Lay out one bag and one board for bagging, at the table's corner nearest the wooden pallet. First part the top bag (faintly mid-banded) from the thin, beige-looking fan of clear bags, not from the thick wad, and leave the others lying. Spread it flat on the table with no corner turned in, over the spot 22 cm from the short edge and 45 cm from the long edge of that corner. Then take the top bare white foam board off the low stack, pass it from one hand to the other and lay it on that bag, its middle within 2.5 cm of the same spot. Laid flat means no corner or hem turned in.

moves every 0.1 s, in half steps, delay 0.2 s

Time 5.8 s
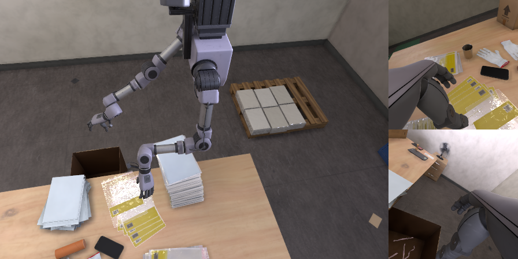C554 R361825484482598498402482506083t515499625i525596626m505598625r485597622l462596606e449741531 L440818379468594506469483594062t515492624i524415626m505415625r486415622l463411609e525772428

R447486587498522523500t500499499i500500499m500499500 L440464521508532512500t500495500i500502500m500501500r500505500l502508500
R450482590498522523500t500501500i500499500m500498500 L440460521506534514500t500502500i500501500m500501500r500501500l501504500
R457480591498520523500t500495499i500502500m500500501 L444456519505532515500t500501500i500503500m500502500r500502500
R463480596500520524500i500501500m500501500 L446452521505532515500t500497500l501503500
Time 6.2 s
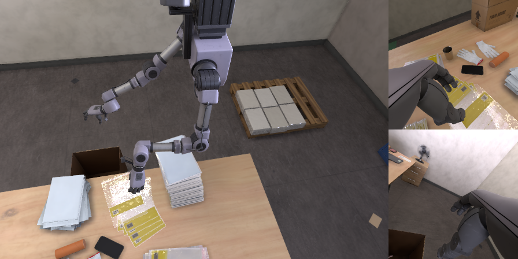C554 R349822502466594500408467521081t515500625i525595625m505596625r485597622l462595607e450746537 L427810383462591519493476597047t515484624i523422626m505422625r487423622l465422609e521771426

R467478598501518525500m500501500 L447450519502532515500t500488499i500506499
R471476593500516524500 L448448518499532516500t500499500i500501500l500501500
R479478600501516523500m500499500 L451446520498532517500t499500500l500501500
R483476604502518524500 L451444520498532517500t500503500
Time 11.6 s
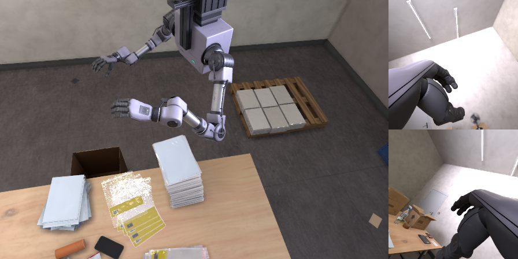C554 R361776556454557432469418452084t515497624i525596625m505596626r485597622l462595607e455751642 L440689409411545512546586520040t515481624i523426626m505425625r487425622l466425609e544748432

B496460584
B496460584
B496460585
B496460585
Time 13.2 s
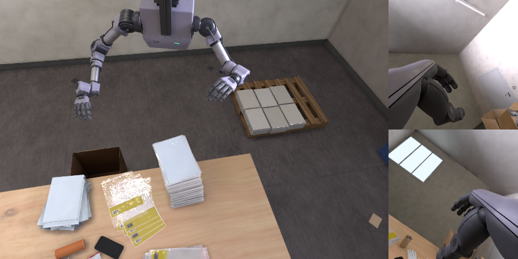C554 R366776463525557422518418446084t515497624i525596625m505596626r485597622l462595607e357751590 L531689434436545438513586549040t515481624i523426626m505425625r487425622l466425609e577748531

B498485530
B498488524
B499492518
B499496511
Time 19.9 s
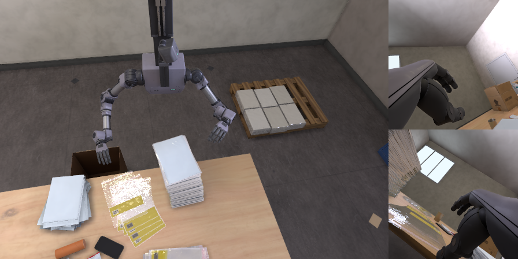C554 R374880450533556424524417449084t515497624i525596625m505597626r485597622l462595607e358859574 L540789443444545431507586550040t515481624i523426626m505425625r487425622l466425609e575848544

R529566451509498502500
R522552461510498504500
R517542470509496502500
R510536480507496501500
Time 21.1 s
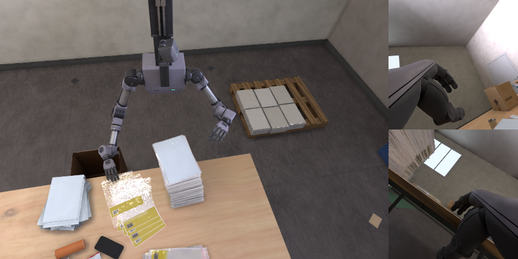C554 R384904434533564431528423442084t515497624i525596625m505597626r485597622l462595607e376869553 L540789443444545431507586550040t515481624i523426626m505425625r487425622l466425609e575848544

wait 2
R499502501
hold
R500504500
hold
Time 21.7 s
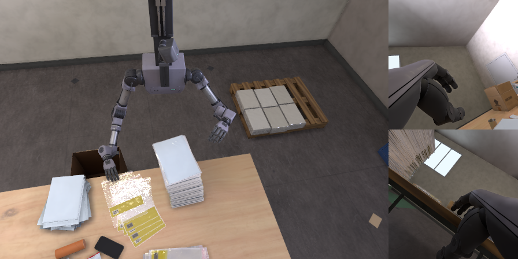C554 R384904434533564431528423442084t515497624i525596625m505597626r485597622l462595607e376869553 L540789443444545431507586550040t515481624i523426626m505425625r487425622l466425609e575848544

R500502500
hold
hold
R500502500
hold
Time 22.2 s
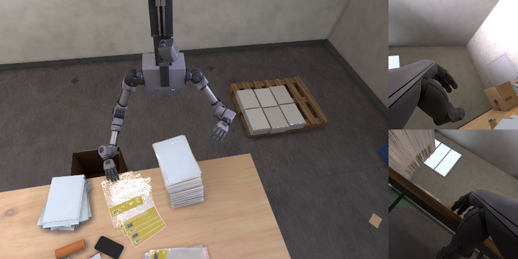C554 R384905434533564431528423442084t515497624i525596625m505597626r485597622l462595607e376869553 L540789443444545431507586550040t515481624i523426626m505425625r487425622l466425609e575848544

R500502500
R500504500
hold
Rm500499500
hold
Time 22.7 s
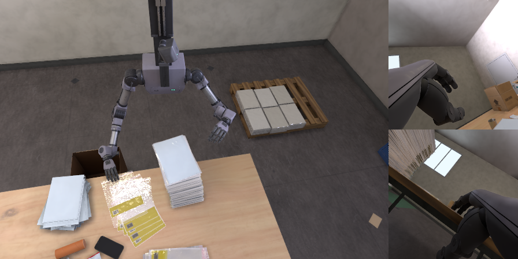C554 R384905434533564431528423442085t515497624i525597625m505597625r485597622l462595607e377869553 L540789443444545431507586550040t515481624i523426626m505425625r487425622l466425609e575848544

Rm500498500
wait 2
R499504501i500498501
R499504504m500498500
R496502510m500497500
R494502516
R491504519i500497501m500497500
R490504520m500497500
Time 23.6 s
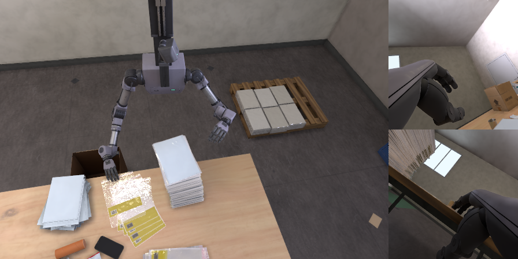C554 R383905436534564431527423443085t515497624i525597626m505597625r485597622l462595607e376869555 L540789443444545431507586550040t515481624i523426626m505425625r487425622l466425609e575848544

R491502522i500496500
R491504522
R491504522i500496500m500497500
R491504522500500500500
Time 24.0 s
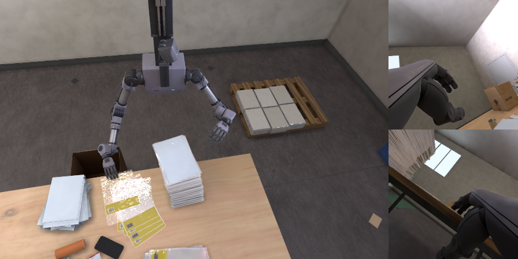C554 R381905440533564431528423443085t515497624i525597626m505597625r485597622l462595607e374868559 L540789443444545431507586550040t515481624i523426626m505425625r487425622l466425609e575848544

R492502520494500497500
R492498517488500495500t500502500i500495500m500496500r500498500l500502499
R496494510481500491500t500506500i499494500m500495500r500495500l500499500
R499490501477500490500t500509500i499493500m500493500r501492500l501496502
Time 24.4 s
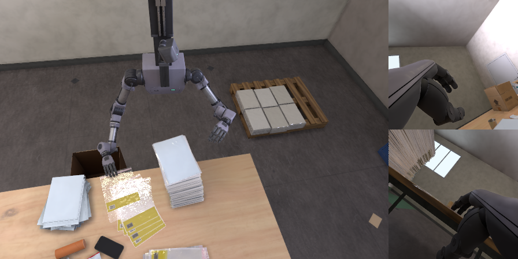C554 R379905443534561429526421445083t515497624i525595625m505595625r485597622l462595607e373868562 L540789443444545431507586550040t515481624i523426626m505425625r487425622l466425609e575848544

R501490496477500490500t500510500i499492500m500491500r501490500l502493503
R503490494481500491500t500511500i499490500m500490500r501489500l502491502
R504488493481500491500t500511500i499489500m500489500r501489500l502492501
R504488493483500492500t500511500i499489500m500489500r501489500l502492500
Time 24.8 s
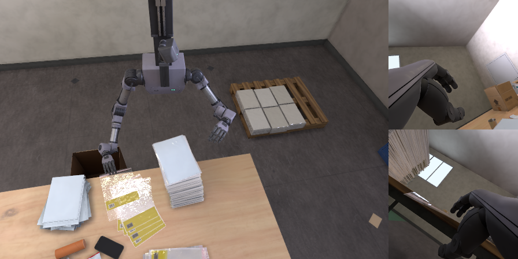C554 R379903444538546420520411458064t515507624i524586625m505586625r486587622l463590609e376869558 L540789443444545431507586550040t515481624i523426626m505425625r487425622l466425609e575848544

R504490493487500493500t500510500i499489500m500489500r501489500l502492500
R504492493488500495500t500509500i499489500m500489500r501489500l502491500
R503494494491500495500t500508500i500495500m500496500r500495500l502490500
R501496496494500497500t500503500i500496500m500496500r500496500l501494500
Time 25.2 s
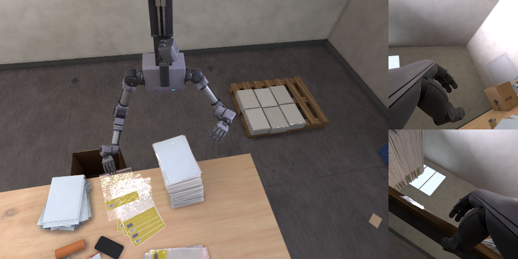C554 R380900442541535415515406469037t515520624i523572625m505572625r487573622l465579609e379870553 L540789443444545431507586550040t515481624i523426626m505425625r487425622l466425609e575848544

Rt500503500l501495500
Rt500503499i500496499l501496500
Rt500501500i500499500l500499500
Rt500502500i500499500l500498500
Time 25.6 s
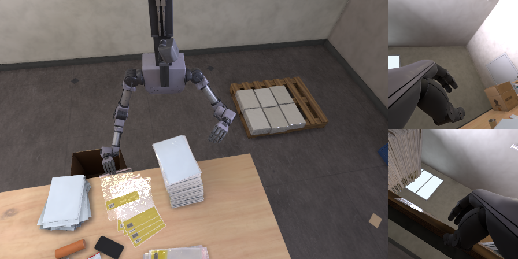C554 R380899441541531414514405472026t515526624i522566625m505567625r487567622l467570609e380870552 L540789443444545431507586550040t515481624i523426626m505425625r487425622l466425609e575848544

Rt500499500m500499500r500498500
R501500501500502500500t500503500i500496500m500496500r500495500l501495500
R501500501500504500500t500504500i500495500m500496500r500495500l501495500
R503500503500504500500i500495500m500495500r500495500l501495500
R506500503499506499500t500504500i500495500m500495500r500495500l501495500
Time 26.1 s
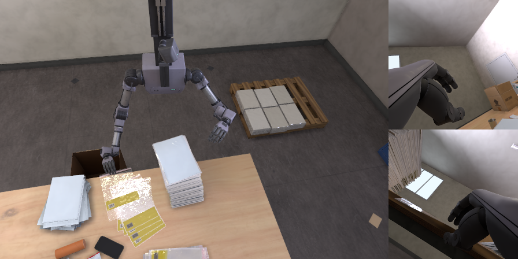C554 R381899441540531414513405472020t515528624i522563625m505564625r488564622l468566609e380870553 L540789443444545431507586550040t515481624i523426626m505425625r487425622l466425609e575848544

R506500503499506499500t500504500i500495500m500495500r500495500l501495500
R506500503500506500500t500504500i500495500m500495500r500495500l501495500
R503500503500506500500t500504500i500495500m500495500r500494500l501495500
Rt500504500i499495500m500495500r500494500l501495500
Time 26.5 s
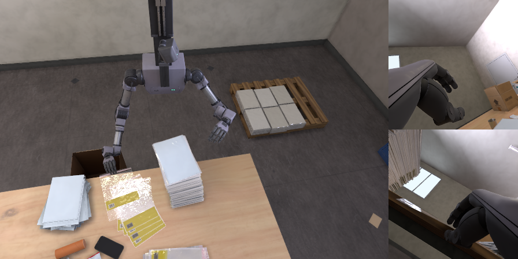C554 R382899442537530412512405472009t515534624i521557625m505558625r488558622l469559609e382871555 L540789443444545431507586550040t515481624i523426626m505425625r487425622l466425609e575848544

R503500500500502500500t500504500i499494500m500495500r501494500l501495500
Rt500504500i499494499m500495500r501494500l501495500
R500498500501502501500t500505500m500495500l501495500
R500494500504502501500t500506500m500495500l501496500
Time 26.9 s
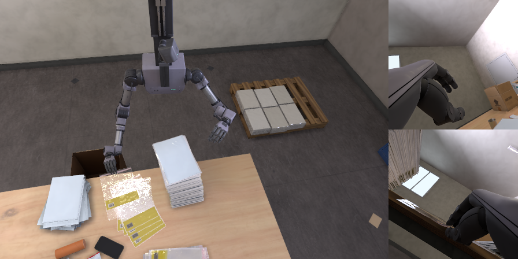C554 R382899442535530411511405472000t515537625i521552626m505552625r489551622l471553609e382872557 L540789443444545431507586550040t515481624i523426626m505425625r487425622l466425609e575848544

R499486499507504504500
R499478499510508504500t501508497i500494498m500497498
R500462497512510505500t501509497m500497498
R501446496514514505500
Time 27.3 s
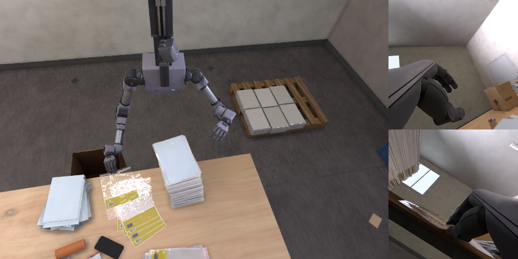C554 R382897442532535412512406467000t514537626i521551626m505550627r489547622l472549610e380871561 L540789443444545431507586550040t515481624i523426626m505425625r487425622l466425609e575848544

R502424489519516506500
R505406480526514505500
R510396468528512504500
R514394461530510503500
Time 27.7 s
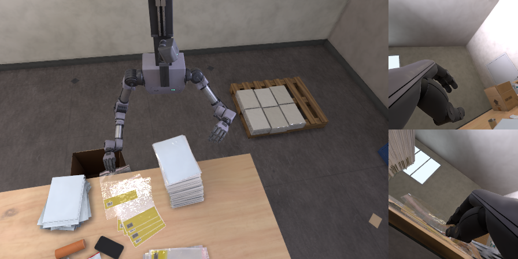C554 R382884440521547414512412454000t514537625i521550626m505549626r489547622l472549610e374869570 L540789443444545431507586550040t515481624i523426626m505425625r487425622l466425609e575848544

R515396454528508504500
R518400448527504503500
R516406444526502505500
R515410443524498506500
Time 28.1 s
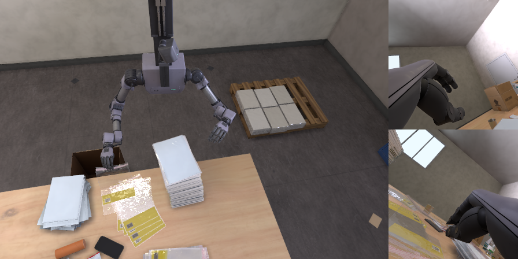C554 R384863432515565425511424436000t514537625i521550626m505549626r489547622l472549610e368866560 L540789443444545431507586550040t515481624i523426626m505425625r487425622l466425609e575848544

R515410443521496506500
R515410443519494506500
R513410447517494505500
R514408450514494505500
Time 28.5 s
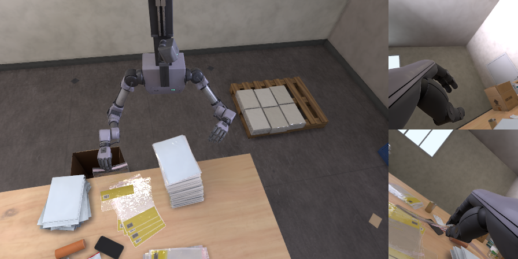C554 R388843420513577437515436425000t514537625i521550626m505549626r489547622l472549610e372861536 L540789443444545431507586550040t515481624i523426626m505425625r487425622l466425609e575849544

R514404456513498504500
R515400460510500504500
R518400465507502501500
R519398468504504501500
